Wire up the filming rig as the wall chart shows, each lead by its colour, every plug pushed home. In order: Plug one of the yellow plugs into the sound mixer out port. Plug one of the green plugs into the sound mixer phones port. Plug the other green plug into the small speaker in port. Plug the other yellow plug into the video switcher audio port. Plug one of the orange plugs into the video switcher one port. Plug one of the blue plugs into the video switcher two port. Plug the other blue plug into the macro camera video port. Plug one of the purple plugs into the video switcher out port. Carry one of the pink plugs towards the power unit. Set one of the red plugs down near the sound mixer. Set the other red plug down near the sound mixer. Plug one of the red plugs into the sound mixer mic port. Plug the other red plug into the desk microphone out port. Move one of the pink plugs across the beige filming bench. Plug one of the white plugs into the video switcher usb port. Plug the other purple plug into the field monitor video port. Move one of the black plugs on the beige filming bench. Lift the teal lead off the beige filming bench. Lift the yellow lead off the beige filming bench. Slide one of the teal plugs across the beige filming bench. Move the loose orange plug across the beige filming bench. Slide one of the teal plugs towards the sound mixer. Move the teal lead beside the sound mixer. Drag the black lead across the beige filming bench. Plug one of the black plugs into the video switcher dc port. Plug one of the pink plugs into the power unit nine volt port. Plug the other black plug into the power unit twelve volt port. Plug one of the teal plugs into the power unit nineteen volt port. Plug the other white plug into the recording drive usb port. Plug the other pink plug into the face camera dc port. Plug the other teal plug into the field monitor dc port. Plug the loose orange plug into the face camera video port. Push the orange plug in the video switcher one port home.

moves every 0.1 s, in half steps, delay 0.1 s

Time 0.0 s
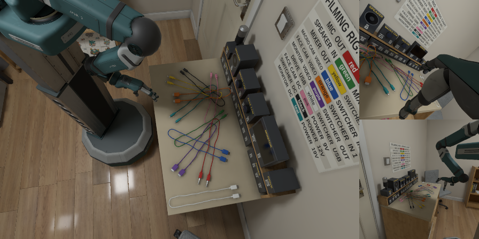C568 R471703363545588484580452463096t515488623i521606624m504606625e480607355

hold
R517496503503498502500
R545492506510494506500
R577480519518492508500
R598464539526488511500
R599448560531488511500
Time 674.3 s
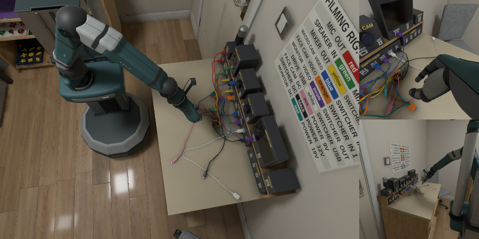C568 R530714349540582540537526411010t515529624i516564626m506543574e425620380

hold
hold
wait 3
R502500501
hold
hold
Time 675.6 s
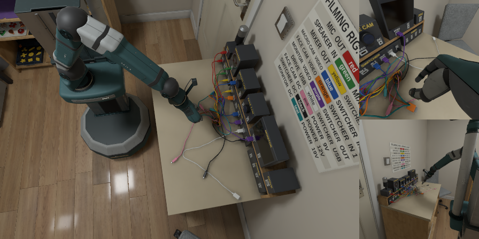C568 R531714347539583541537526411010t515529624i516564626m506543574e425621379

B544500500
B553500500
B560500500
B565500500
B568500500
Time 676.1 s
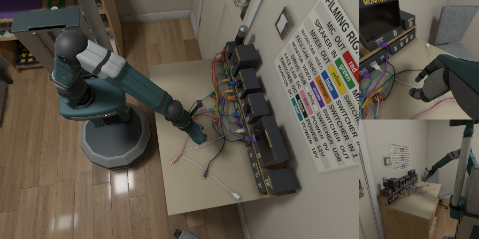C568 R535714321539583541537526411010t515529624i516564626m506543574e429621356

B569500500
B569500500
B566500500
B561500500
B554500500
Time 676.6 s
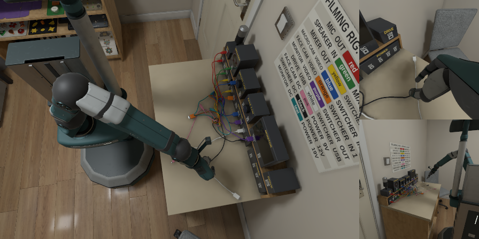C568 R541714286539583541537527411010t515529624i516564626m506543574e435621321

B544500500
B535500500
R499498502 B524500500
B512500500
hold
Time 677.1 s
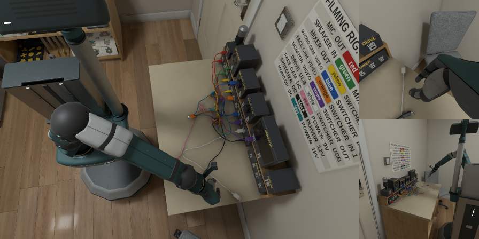C568 R545714267539583541537527411010t515529624i516564626m506543574e439621300

hold
hold
hold
hold
R496498507494486510500t500501500
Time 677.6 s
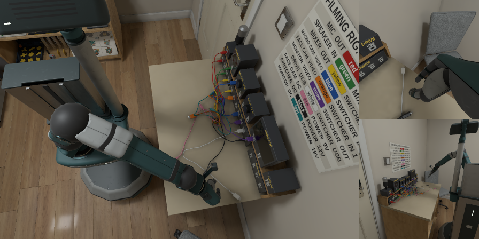C568 R544714267539583541537527411010t515529624i516564626m506543574e439621299

R494498515489468523500
R492500525484448535500
R488500532483434541500
R486500536484426544500
R487502539486422543500
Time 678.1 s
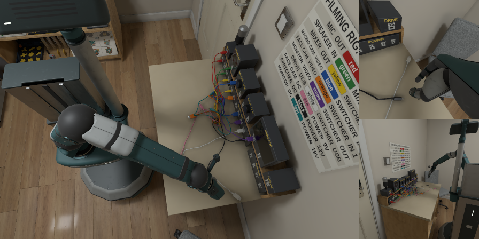C568 R541714273499593538563530428009t515530624i516564626m506543574e442622299

R487504541490418541500
R486504540496418539500
R483506541498418538500
R483506541502418536500
R480506542507416536500
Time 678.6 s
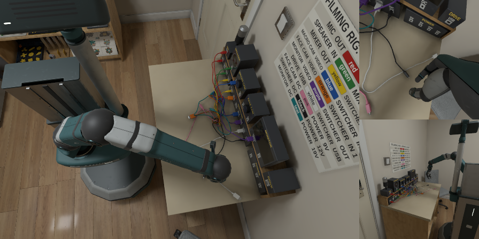C568 R534715282448585511583553482009t515530624i516564626m506543574e453630299

R478506541510414534500
R477508540513416533500
R476508541518418533500
R472506539522418534500
R472506537525418533500
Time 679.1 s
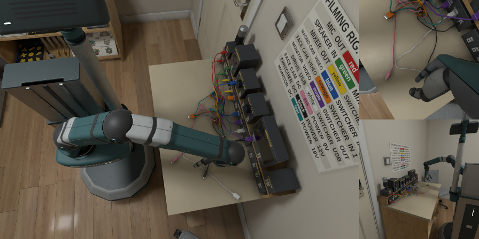C568 R528716291432567471552573544009t515530624i516564626m506543574e464639303

R472504537530420532500
R470504536532422533500
R470504536536424533500
R468506535540426535500
R469518533544428535500
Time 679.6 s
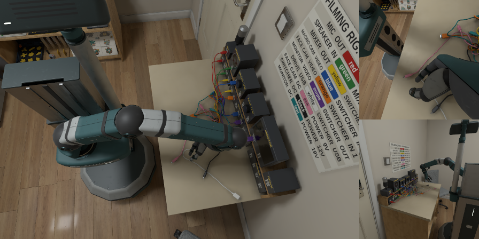C568 R521717300445562444486559579009t515530624i516564626m506543574e470646309

R470534531547432534500
R471554529549436535500
R472568528549444535500
R478564522541456529500
R485546514530470520500
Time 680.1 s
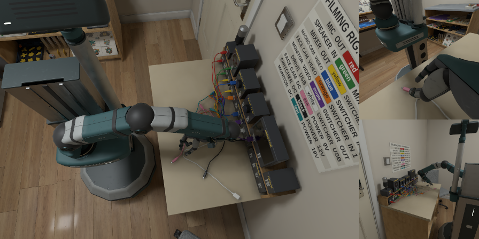C568 R514729308458572445429512570009t515530624i516564626m506543574e475655316

R491524507517486510500
hold
R498500499500500500500
hold
R498502496
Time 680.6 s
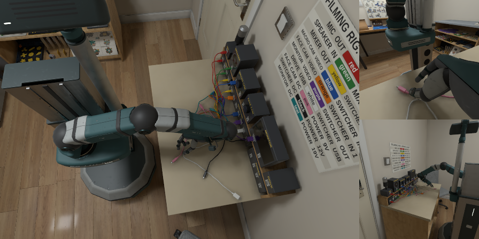C568 R512734310458574448422500563009t515530624i516564626m506543574e478659317

R491512488500504500500
R482524476500506500500
R476534470500508500500
R475538467500508500500
R482536476500506500500
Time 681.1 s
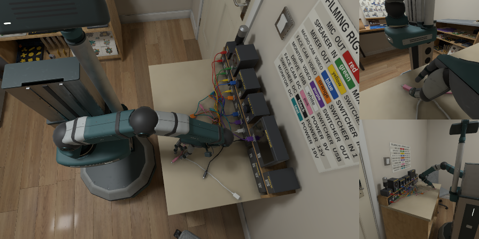C568 R508739305455574450425500566009t515530624i516564626m506543574e477658314

R487528486500504500500
R494514494
R498504499
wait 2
Rt499504500i500494500
hold
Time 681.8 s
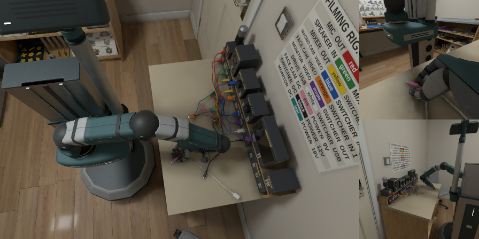C568 R506744302454574451427500568009t516530624i516564626m506543574e478659312

Rt499504500i500493499
Rt500504500i501493499
Rt500504500i501494500
Rt500504499i501496499
Rt500514495i502487494m500500497
